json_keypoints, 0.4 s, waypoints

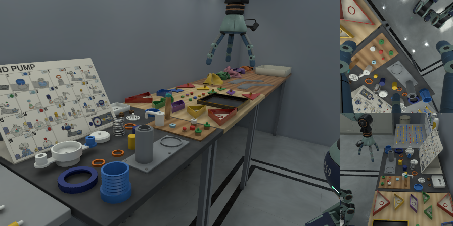R 348 -223 293, -1 0 -100, 0 100 0, 142, tips 0 -82 147, 71 41 147, -71 41 147. Base. Camera 415 659 376, 15 -94 -31, -99 -16 4
{"arm": {"points": [348.7, -223.5, 413.5, 347.8, -304.5, 293.4, 347.8, -142.4, 293.6], "thumb": [0.0, -81.8, 146.7], "index": [70.7, 40.8, 146.7], "middle": [-70.7, 40.8, 146.7]}, "base": [0.0, 0.0, 0.000]}

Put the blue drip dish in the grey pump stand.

{"arm": {"points": [350.0, -223.8, 396.4, 349.3, -304.7, 276.3, 349.3, -142.6, 276.4]}, "base": [0.2, 0.0, 0.000]}
